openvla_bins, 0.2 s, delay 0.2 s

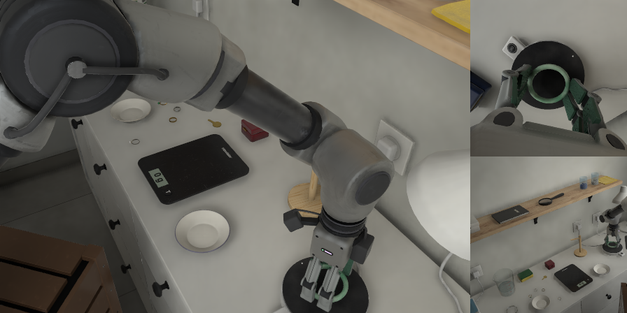R 155 206 742, -1 76 64, 56 -53 64, 71. Camera 1500, 0 -76 -65

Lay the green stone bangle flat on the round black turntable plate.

128 133 131 128 128 128 138
